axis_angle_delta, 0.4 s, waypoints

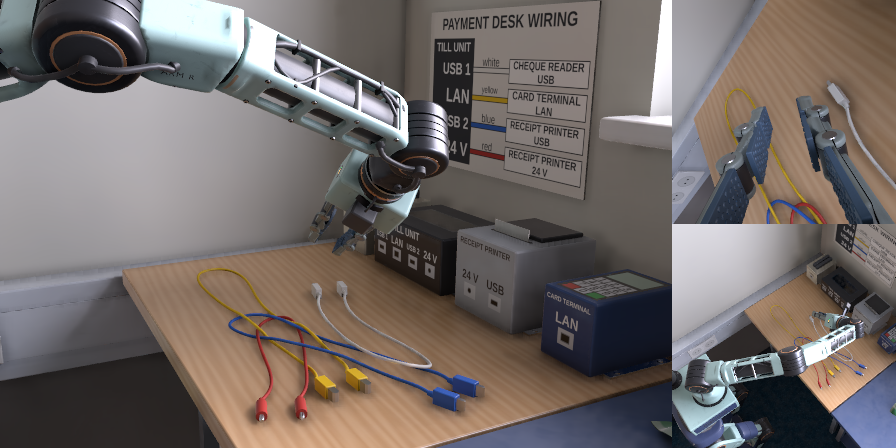R 651 39 106, -1 81 -58, 79 -35 -50, 27. Camera 245 -866 372, 40 88 -24, 91 -42 0

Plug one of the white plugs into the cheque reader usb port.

position: 2.6 2.2 -4.0; rotation: -0.06 -0.94 0.34 26.3
